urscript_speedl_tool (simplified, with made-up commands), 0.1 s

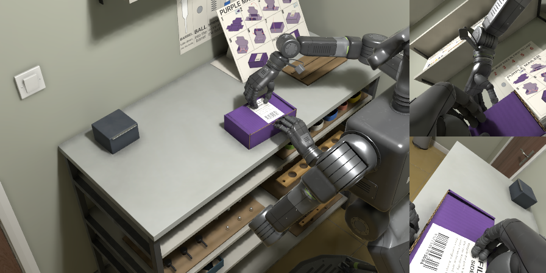R 163 1193 1440, -1 100 0, -88 -1 -47, 26, tips 14 27 124, 21 68 125, 4 68 125, -13 70 122, -27 72 109. L 239 1227 1357, -57 31 76, 18 95 -25, 15, tips 15 -32 125, 21 -62 126, 4 -62 125, -13 -63 121, -27 -65 109. Base. Camera 2177, -2 68 73, 100 3 0

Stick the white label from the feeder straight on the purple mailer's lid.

right: speedl(in_tool([0.028, -0.003, 0.001, 0.00, 0.00, 0.03]), a=5)
right: rq_move(179)
right: set_thumb([0.000, 0.000, 0.000])
right: set_index([0.000, 0.000, 0.000])
right: set_middle([0.000, 0.000, 0.000])
right: set_ring([0.000, 0.000, 0.000])
right: set_little([0.000, 0.000, 0.000])
left: speedl(in_tool([0.000, 0.000, 0.000, 0.00, 0.00, 0.00]), a=5)
left: rq_move(215)
left: set_thumb([0.000, 0.000, 0.000])
left: set_index([-0.011, -0.002, -0.001])
left: set_middle([0.000, 0.000, 0.000])
left: set_ring([0.000, 0.000, 0.000])
left: set_little([0.000, 0.000, 0.000])
set_base([0.000, 0.000, 0.00])
